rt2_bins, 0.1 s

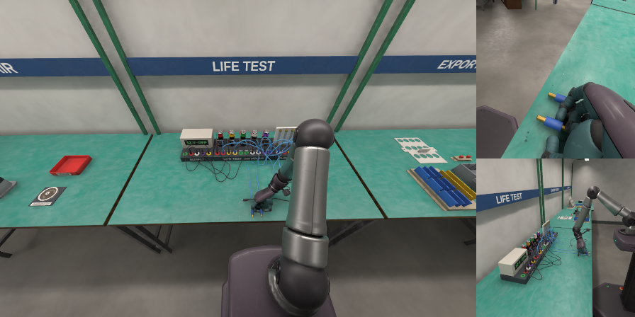R 359 20 -4, -46 -1 -89, -2 100 0, 11, tips 18 28 105, 18 65 107, 6 44 74, -10 40 66, -21 39 59. Base. Camera 20 151 783, 67 -2 -74, -3 -100 0

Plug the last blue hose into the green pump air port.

0 128 128 128 128 128 128 255 128 128 128 128 128 128 128 128 128 128 128 128 128 128 128 128 128 128
